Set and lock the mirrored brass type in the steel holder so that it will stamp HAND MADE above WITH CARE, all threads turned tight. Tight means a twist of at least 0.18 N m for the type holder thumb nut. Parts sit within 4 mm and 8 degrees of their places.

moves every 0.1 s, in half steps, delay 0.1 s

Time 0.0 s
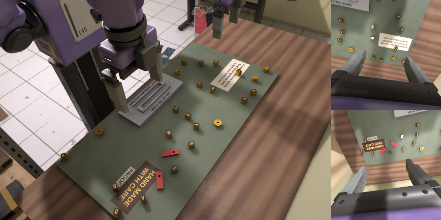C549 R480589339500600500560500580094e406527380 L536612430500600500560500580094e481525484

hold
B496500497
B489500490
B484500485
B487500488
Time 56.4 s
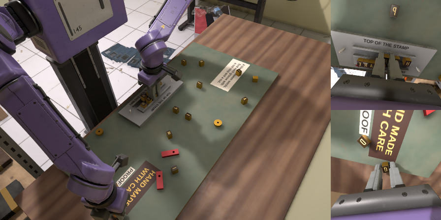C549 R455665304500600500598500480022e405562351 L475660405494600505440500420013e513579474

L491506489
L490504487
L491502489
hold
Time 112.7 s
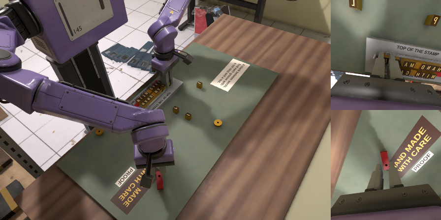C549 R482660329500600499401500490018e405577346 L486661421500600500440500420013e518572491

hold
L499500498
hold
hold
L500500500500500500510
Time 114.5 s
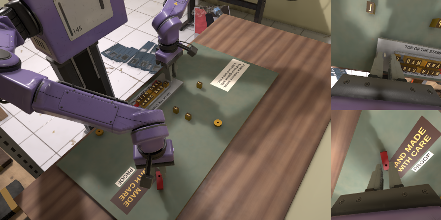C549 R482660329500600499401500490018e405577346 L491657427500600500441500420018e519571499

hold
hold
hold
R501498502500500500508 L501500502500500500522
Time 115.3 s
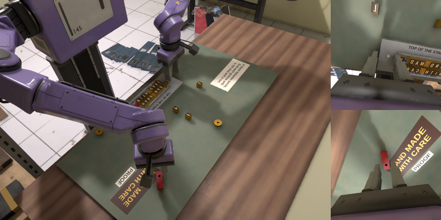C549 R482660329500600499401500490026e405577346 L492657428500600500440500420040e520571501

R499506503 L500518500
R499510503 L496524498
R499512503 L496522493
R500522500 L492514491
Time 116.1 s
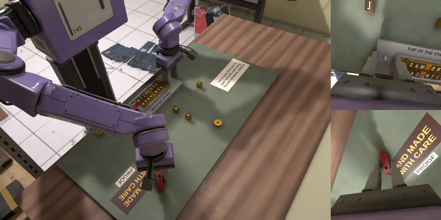C549 R482665330500600500401500490026e406579347 L490661426500600500440500420040e520572497

hold
hold
hold
hold
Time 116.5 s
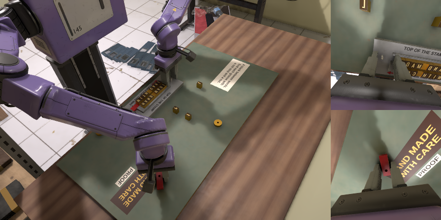C549 R482667330500600499401500490026e406580347 L489661425500600500440500420040e519572495

R500500500500500500482
hold
L500500500
hold
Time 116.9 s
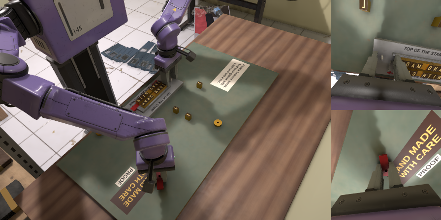C549 R482667330500600499401500490017e406580347 L489661425500600500440500420040e519572495

R500484500 L501494502
R500456500 L502484503
R500434516500504500500 L503470505
R502428546500512500500 L502458503
R505442586500520500500e494454506 L511458503500486500500
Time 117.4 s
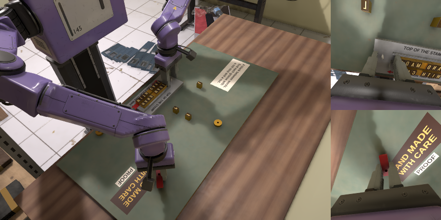C549 R482663330500600499400500490017e405578347 L489659425500600500440500420040e519571496

R508460626500528500500 L528470504500462500500e498484520
R510478655501534502500 L553484503500430500500e498486520
R513490672503536501500 L575494504500400500500e498488524
R512496678503538501500 L589498504500382500500e496484521
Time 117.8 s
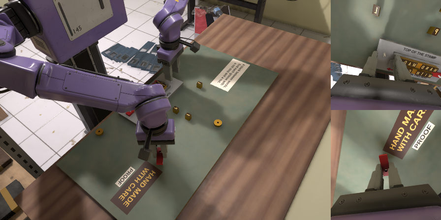C549 R484655346500600499400500503017e405570348 L493654425500600500454500411040e519568499

R511500680502538499500 L595500506500372500500e495482519
R509500681500540500500 L596500505500368500500e494480513
R511500680500540500500 L596498505500366500500e494478509
R511500680501538502500 L599498505502366499500e494480501
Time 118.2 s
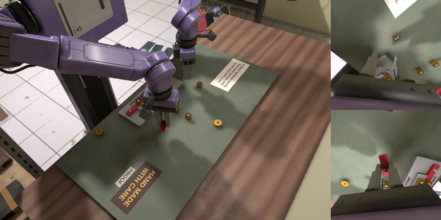C549 R486655374500600499403501524017e412563356 L507654426499600500518500402040e518565502

R510500679503538501500 L599498505502366499500e493482497
R510500679503538501500 L599498505502366499500e493484492
R510500679502540499500 L596498505501366497500e493486488
R509504661500536500500 L586498504501380497500
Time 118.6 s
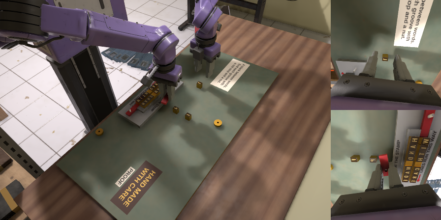C549 R488655402500600500410500543017e423558369 L522654427499600500579501438040e517562502

R506512630500528500500 L570498504499402498500
R505514586500518500500 L550498502499434498500
R502510546502510499500 L528500500500462500500
hold
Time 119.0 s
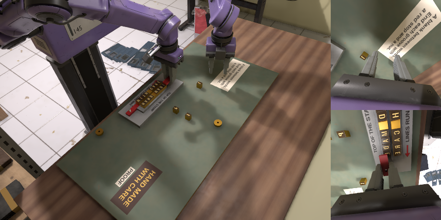C549 R489656424500600499418500558017e432556383 L534654427500600500600500492040e516561500

hold
hold
hold
R500506500
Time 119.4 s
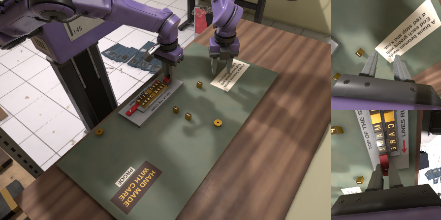C549 R490657426500600500420500560017e432556385 L536654427500600500600500499040e516561499

R500512500
R500516500
R500518500
R500520500
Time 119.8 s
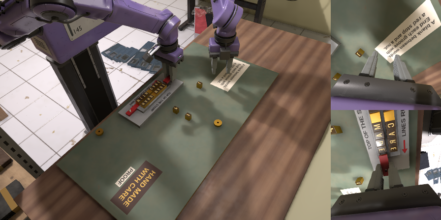C549 R490658426500600500420500560017e433557385 L536654427500600500600500499040e516561499

R499522498
R500524500
R500522500
R500516500
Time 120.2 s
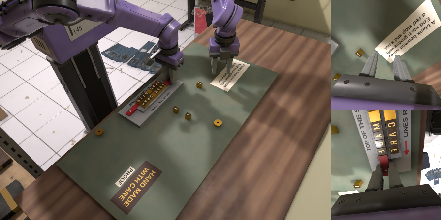C549 R490661426500600500420500560017e434558386 L536654427500600500600500499040e516561499

hold
hold
hold
hold
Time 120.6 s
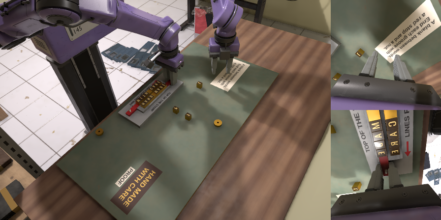C549 R490663426500600500420500559017e434559386 L536654427500600500600500499040e516561499

R500500500500500500510
R500500500500500500507
hold
hold
R498494501
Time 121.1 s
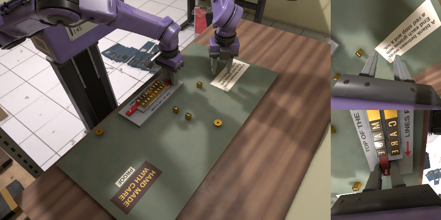C549 R490663426500600500420500559024e435560386 L536654427500600500600500499040e516561499

R498484501
R500470500
R500458500
R486458488500504500500
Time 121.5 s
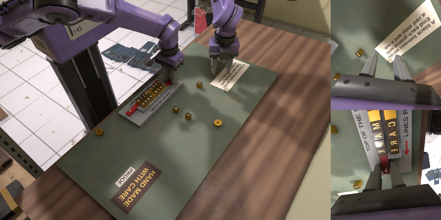C549 R490661426500600500420500559024e434558386 L536654427500600500600500499040e516561499

R462470464500512500500
R430486435500520500500e448456449
R405494408500528500500e430450435
R385498392501532502500e414446428
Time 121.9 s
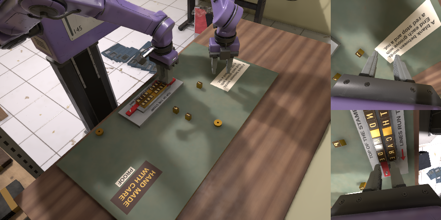C549 R484656420501600500424501565024e429553383 L536654427500600500600500499040e516561499

R376498384501536502500e404446430
R392500402501532502500e412456443
R428500439e442472465
R464500471e472488484
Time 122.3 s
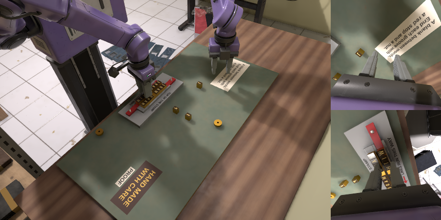C549 R466656404501600500436500577024e415544372 L536654427500600500600500499040e516560499

R488500491e491496496
Re499500498
hold
hold
